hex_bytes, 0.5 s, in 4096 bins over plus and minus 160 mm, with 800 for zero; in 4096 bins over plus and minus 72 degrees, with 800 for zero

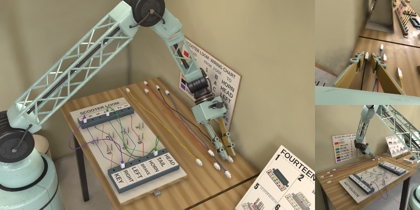R 341 998 1021, 41 66 -63, -84 0 -54, 27. Camera 1029, 2 59 81, 100 -4 0

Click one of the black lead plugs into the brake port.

7F37F98107F4803809FFF
